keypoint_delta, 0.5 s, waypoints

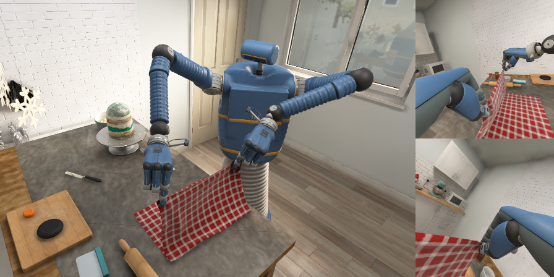R -136 695 725, 3 81 -58, 7 -58 -81, 0, tips 26 62 199, 30 86 201, 11 72 101, -19 69 90. L 172 709 985, -47 87 -17, 18 28 94, 0, tips 27 -61 199, 32 -85 201, 11 -72 101, -19 -69 90. Camera 960, 2 50 86, 100 -5 0

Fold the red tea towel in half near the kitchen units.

R425587573510508515513510514t502530489i504473489m500500500r500500500 L450584561480489518478490518t502472490i503527490m500500500r500501500
